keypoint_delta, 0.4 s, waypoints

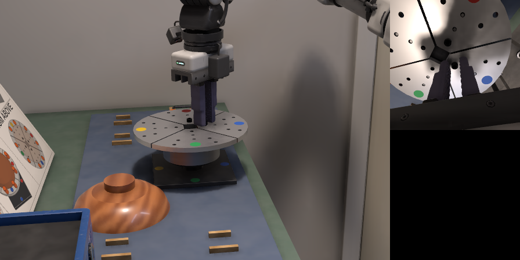R 7 336 970, 0 100 -1, 66 1 75, 15. Camera 446, -1 35 94, 100 3 0

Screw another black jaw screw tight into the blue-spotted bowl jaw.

R500501499533499493469499509
